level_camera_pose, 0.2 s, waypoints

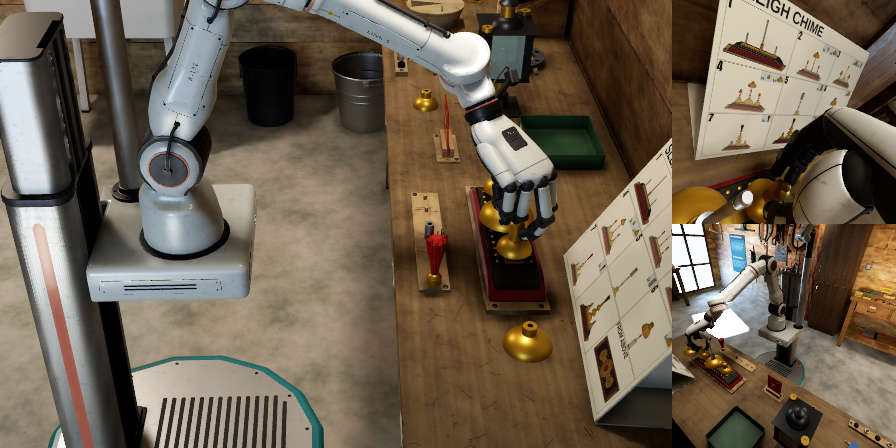R 307 914 1335, -1 100 0, 65 0 -76, 30, tips 21 41 177, 34 92 178, 9 92 177, -14 58 92, -31 56 85. Base. Camera 1040, -1 57 82, 100 1 0
R577728584499600500565500424030t500500500i500500500m500500500r500500500l500500500 B500500500

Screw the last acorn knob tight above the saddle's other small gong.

R577728584500600500583500444030r500500501
